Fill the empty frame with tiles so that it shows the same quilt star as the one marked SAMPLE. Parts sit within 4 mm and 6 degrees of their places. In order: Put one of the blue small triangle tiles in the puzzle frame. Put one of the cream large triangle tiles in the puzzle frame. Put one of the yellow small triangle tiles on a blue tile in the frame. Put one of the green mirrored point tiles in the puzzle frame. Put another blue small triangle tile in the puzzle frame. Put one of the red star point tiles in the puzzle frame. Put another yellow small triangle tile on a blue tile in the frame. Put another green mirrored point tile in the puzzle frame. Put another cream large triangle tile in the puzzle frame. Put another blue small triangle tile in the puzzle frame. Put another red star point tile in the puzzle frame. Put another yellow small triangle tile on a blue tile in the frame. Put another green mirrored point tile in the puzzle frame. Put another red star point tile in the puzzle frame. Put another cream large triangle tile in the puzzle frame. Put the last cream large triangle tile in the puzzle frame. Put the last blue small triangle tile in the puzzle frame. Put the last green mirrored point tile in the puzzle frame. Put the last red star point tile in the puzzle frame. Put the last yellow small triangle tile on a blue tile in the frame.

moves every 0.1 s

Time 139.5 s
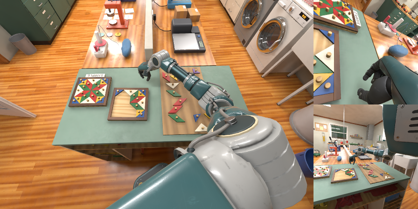C561 R481655388499600501418499557011t515528624i515565625m506544574r490540566l479539560e557607314 E468560

R551499520
R550499519
R546499518500499499500
R541499515
R532500512
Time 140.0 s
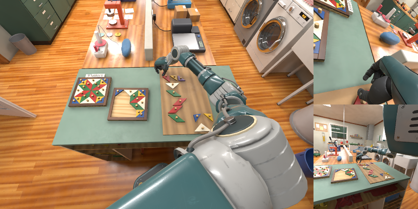C561 R505656398500600500417500555011t515528624i515565625m506544574r490540566l479539560e565602315 E468560

R524501508
R515502505
R509502502500500500500
R503501500
R501500499
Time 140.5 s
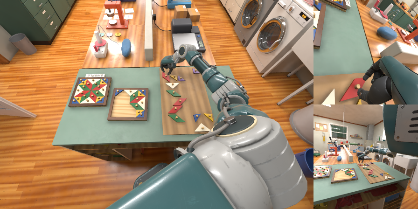C561 R512657402500600500417500555011t515528624i515565625m506544574r490540566l479539560e566601315 E468560

hold
hold
R499505498
R499510498
R500514498
R501513498t500502500i500498500
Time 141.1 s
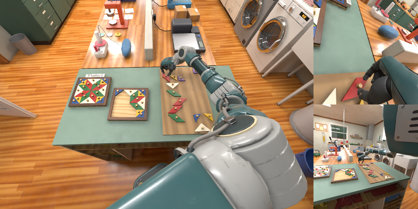C561 R512660402500600500417500555011t515528624i515565625m506544574r490540566l479539560e565602315 E468560

R500510498t500504500i500496500
R499506498t500504500i500496500
R499502498t500504500i500496500
Rt499504500i500496500
Rt499504500i500496500
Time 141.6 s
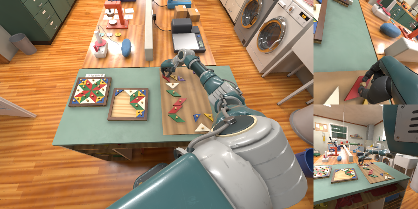C561 R512664401500600500417500555003t515534624i516560625m506544574r490540566l479539560e564603314 E468560

Rt500504500i501495500
Rt500501499i500498499
R500495499t501503498i501496498m500500498r500500498l500501498
R500490499m500500497r500500497l500500497
R499483498t501506499i501495499
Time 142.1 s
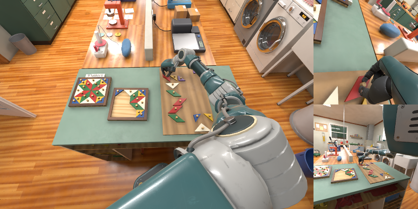C561 R512662402500600500417500556001t515534624i516558625m506544572r490540565l479539558e564602315 E468560

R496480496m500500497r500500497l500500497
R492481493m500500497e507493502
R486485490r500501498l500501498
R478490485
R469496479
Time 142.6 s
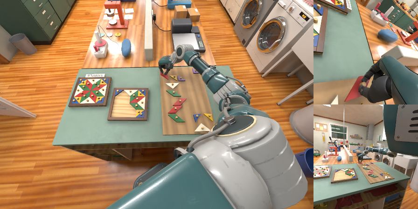C561 R507655398500600500417500556001t515535624i516558626m506544569r490541561l478540555e568600314 E468560

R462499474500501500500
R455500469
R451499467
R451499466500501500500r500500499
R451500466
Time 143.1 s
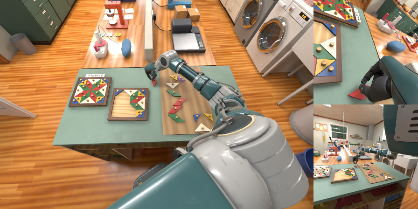C561 R486655384500600500418500557000t516540623i517554624m506544569r490541561l478540555e564606312 E468560

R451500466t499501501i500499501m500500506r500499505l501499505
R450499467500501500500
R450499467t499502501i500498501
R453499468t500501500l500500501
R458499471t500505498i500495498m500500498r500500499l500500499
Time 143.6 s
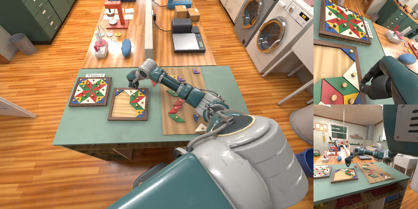C561 R462655368500600500418500558000t515540625i517553626m506544574r490540566l479539560e552613310 E468560

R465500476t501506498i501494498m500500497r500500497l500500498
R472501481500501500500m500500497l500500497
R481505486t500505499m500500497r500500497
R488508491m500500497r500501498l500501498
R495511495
